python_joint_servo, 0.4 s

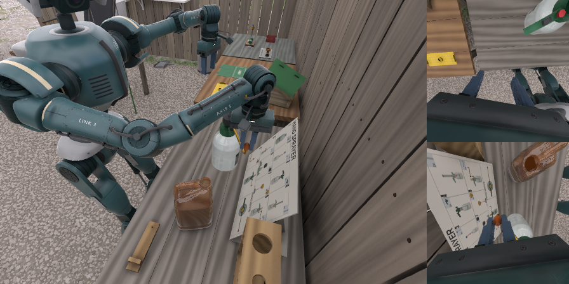R joints 79 2 -48 52 53 -113 123, 588 -69 304, 0 -1 -100, -100 -8 0, 17. L joints 93 74 -74 119 -79 107 -150, 359 326 345, -2 1 -100, -30 -96 0, 59. Torso joints 438. Base. Camera 594 -553 746, -16 72 -68, 97 25 3
right.servo_j([1.374, 0.042, -0.840, 0.914, 0.924, -1.980, 2.151])
right.gripper.move(0.017)
left.servo_j([1.628, 1.291, -1.284, 2.085, -1.373, 1.875, -2.615])
left.gripper.move(0.059)
torso.move(0.438)
base.move(0.000, 0.000, 0.000)

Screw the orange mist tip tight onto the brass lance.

right.servo_j([1.396, 0.060, -0.898, 0.910, 0.989, -1.958, 2.451])
right.gripper.move(0.000)
